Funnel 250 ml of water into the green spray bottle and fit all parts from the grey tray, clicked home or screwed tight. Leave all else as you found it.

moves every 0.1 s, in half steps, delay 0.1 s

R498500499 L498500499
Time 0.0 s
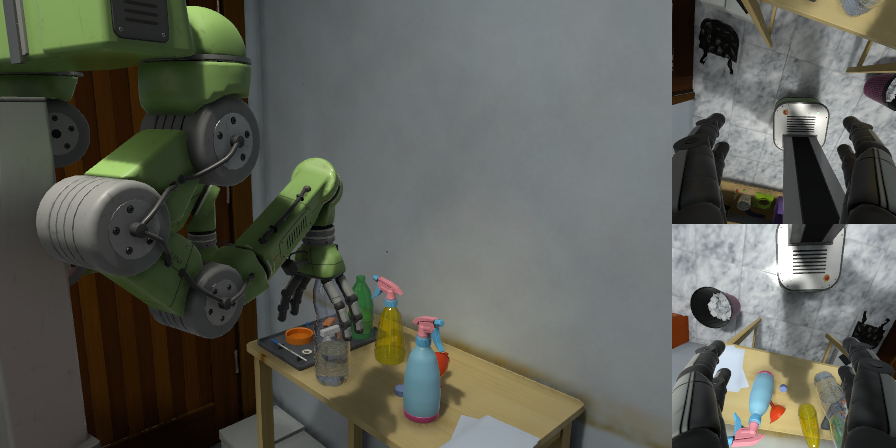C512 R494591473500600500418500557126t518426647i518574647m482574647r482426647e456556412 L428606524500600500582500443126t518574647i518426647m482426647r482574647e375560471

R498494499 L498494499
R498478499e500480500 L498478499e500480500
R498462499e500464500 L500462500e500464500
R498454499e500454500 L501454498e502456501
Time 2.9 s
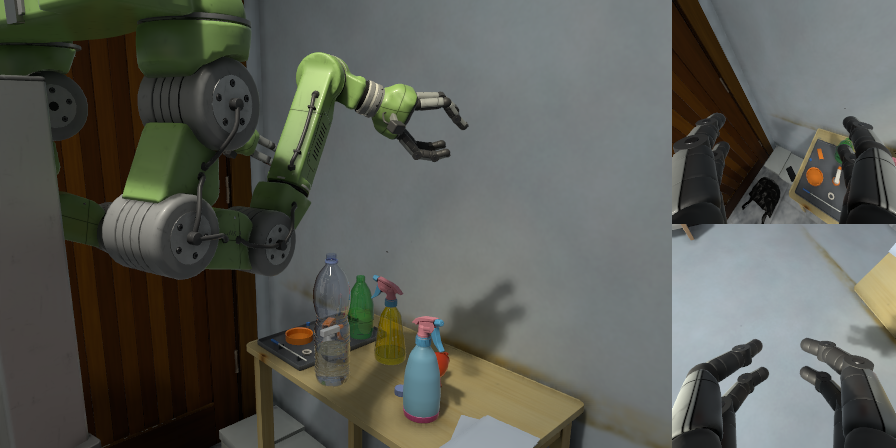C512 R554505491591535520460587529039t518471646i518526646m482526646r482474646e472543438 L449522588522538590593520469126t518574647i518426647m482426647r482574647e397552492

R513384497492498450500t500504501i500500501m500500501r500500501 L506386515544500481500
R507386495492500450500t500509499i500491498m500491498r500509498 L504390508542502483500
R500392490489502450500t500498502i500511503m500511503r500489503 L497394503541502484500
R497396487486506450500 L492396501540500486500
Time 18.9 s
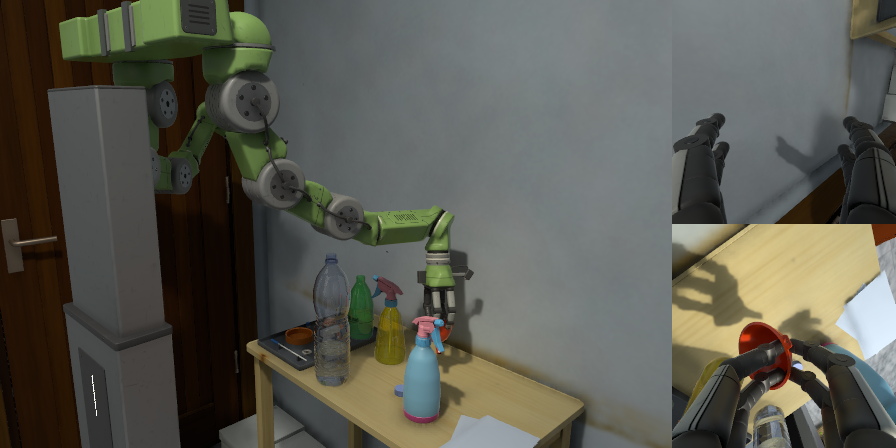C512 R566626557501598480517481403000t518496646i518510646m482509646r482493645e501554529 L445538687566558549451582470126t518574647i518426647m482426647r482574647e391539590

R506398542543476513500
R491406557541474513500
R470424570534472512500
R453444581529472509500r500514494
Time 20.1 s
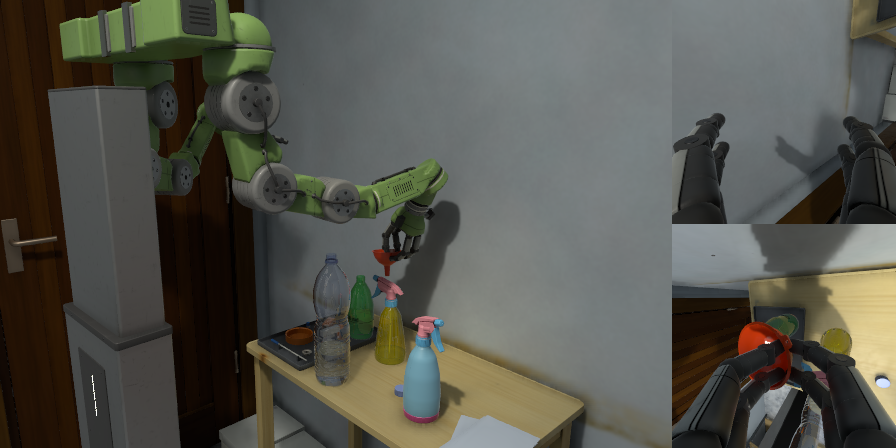C512 R539596602467588534561547436000t518496646i518510646m482509646r482493646e498545533 L445538687566558549451582470126t518574647i518426647m482426647r482574647e391540590

R438506546520474522500
R456504530514482517500
R476500514509492509500
hold
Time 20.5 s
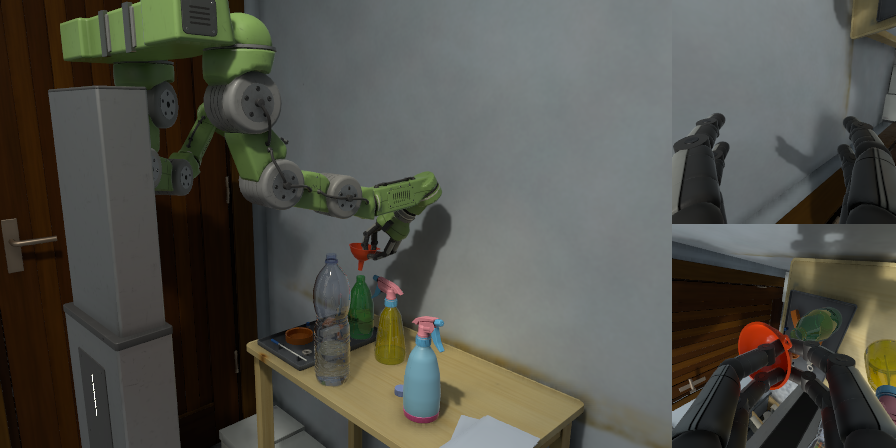C512 R525597612447577536562564455000t518496646i518510646m482509646r482493646e500543538 L445538687566558549451582470126t518574647i518426647m482426647r482574647e391540590

hold
hold
hold
hold
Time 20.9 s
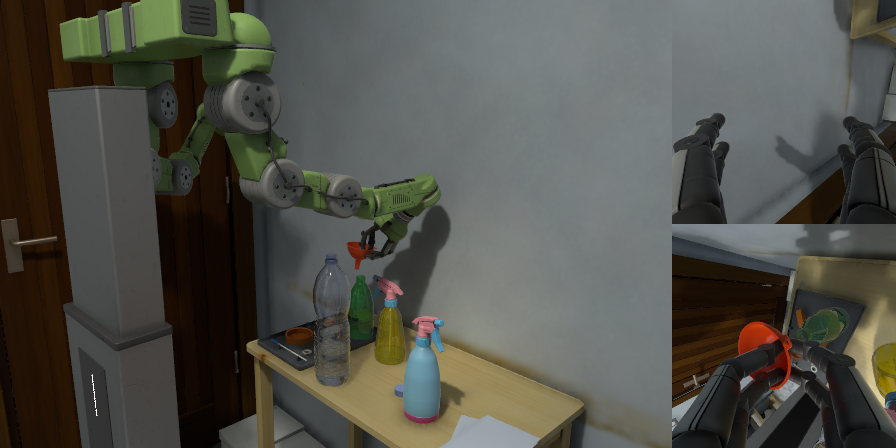C512 R524597612446575537562566457000t518496646i518510646m482509646r482493646e500544538 L445538687566557549451582470126t518574647i518426647m482426647r482574647e391540590

R501500498
hold
hold
hold
R495508497501500487500
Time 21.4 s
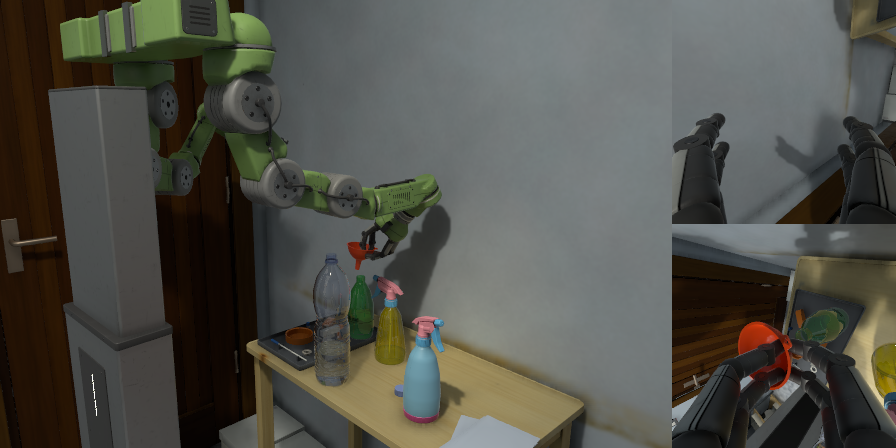C512 R525597613446575537562566457000t518496646i518510646m482509646r482493646e500543538 L445538687566558549451582470126t518574647i518426647m482426647r482574647e391540590

R490518497498500474500
R489522496498500474500
R492524498499500481500i500482492r500513494
R497528498
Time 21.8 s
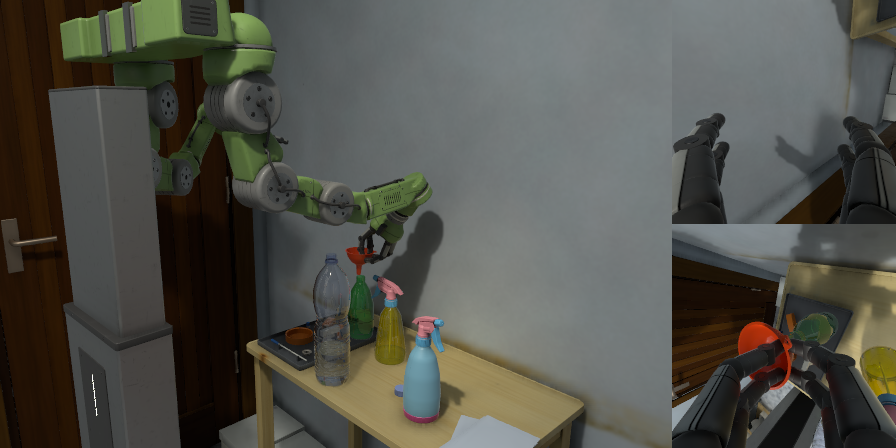C512 R524601612456582537570557456000t518496646i518510646m482509646r482493646e494548536 L445538687566558549451582470126t518574647i518426647m482426647r482574647e391540590

R498530499
R501528498
R499524497
R497514496
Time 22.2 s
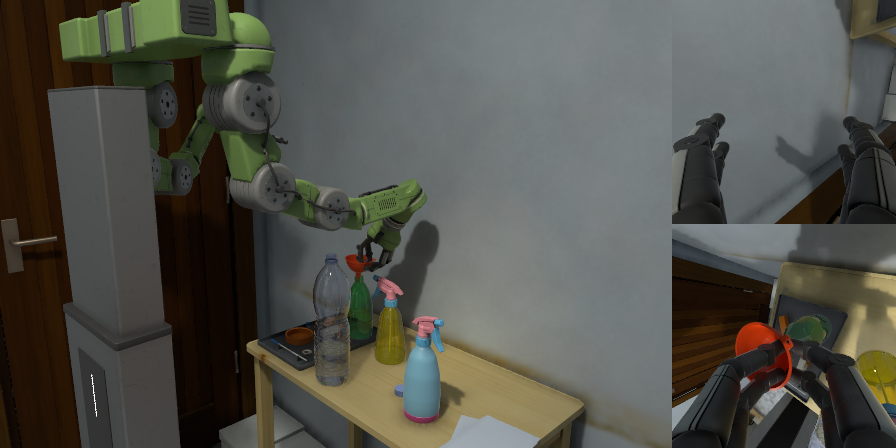C512 R523607612459584537572554456000t518496646i518510646m482509646r482493645e493550536 L445538687566558549451582469126t518574647i518426647m482426647r482574647e391540591

R497504496501500498500
hold
hold
Re506482506
